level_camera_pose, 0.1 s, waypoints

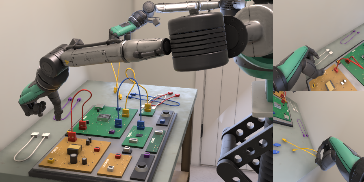R -83 373 1552, -28 96 0, -82 -24 -52, 0, tips 17 39 107, 19 52 108, 6 45 63, -10 43 56, -22 42 51. L -226 392 960, 16 93 34, 91 0 -42, 26, tips 15 -19 124, 15 -76 125, 6 -43 74, -10 -40 66, -22 -39 59. Base. Camera 514, 0 32 95, 100 0 0
R479593638472596500418476448000t500500500i500500500m500500500r500500500l500500500 L443598490516593534591500458026t500500500i500500500m500500500r500500500l500500500 B500500500

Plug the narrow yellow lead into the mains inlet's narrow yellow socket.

R479583634467593487431467436000t501507496i502492495m500499501l501499500 Lm500499499r500500499 B500501500
